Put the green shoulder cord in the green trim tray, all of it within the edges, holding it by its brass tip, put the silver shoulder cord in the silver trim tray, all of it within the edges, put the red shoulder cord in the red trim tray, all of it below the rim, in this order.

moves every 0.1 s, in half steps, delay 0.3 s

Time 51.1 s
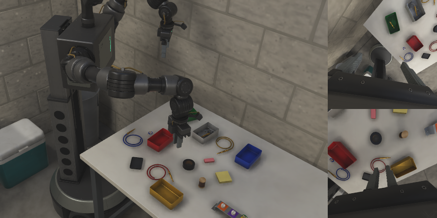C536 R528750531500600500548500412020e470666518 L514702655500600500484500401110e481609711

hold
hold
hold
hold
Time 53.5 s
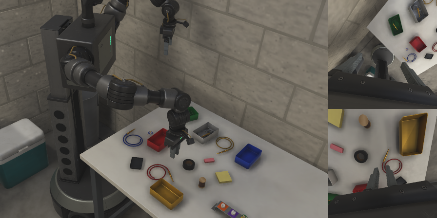C536 R528766531500600500434500425020e472676517 L518702664500600500483500401110e483610718

R500518503500540500500 L500500503
R500512503500528500500
R501506502500516500500
R500502500
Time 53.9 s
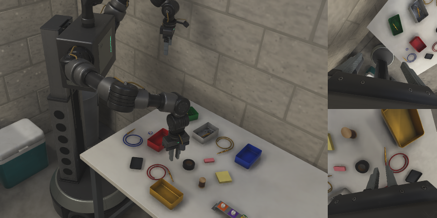C536 R528772532500600500409500458020e473679517 L518702664500600500483500402110e483610718

hold
hold
R495532491500502500500
R493566482500504500500
R491584476500506500500
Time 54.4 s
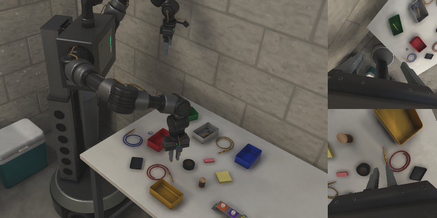C536 R528773532500600500406500467020e473681517 L518702664500600500483500402110e483610719

R492582478500506500500
R494564487
R496546495
R500528500
